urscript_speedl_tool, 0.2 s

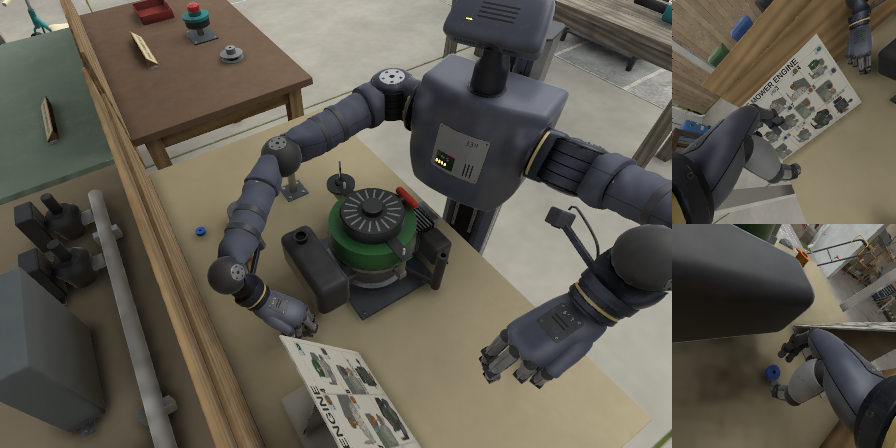R -131 833 408, 0 100 0, 97 0 -25, 42, tips 15 19 124, 24 75 125, 6 76 125, -10 40 66, -21 39 60. L 226 567 224, 0 100 0, 91 0 42, 58, tips 15 -10 125, 24 -83 126, 6 -83 125, -10 -40 66, -22 -39 60. Base. Camera 1639, -3 76 65, 100 4 0

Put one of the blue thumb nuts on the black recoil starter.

speedl(in_tool([-0.002, 0.006, 0.070, 0.00, 0.00, 0.00]), a=5) # right
rq_move(145) # right
set_thumb([0.000, 0.000, 0.000]) # right
set_index([0.000, 0.000, 0.000]) # right
set_middle([0.000, 0.000, 0.000]) # right
set_ring([0.000, 0.000, 0.000]) # right
set_little([0.000, 0.000, 0.000]) # right
speedl(in_tool([0.000, 0.000, 0.000, 0.00, 0.00, 0.00]), a=5) # left
rq_move(102) # left
set_thumb([0.000, 0.000, 0.000]) # left
set_index([0.000, 0.000, 0.000]) # left
set_middle([0.000, 0.000, 0.000]) # left
set_ring([0.000, 0.000, 0.000]) # left
set_little([0.000, 0.000, 0.000]) # left
set_base([0.000, 0.000, 0.00])
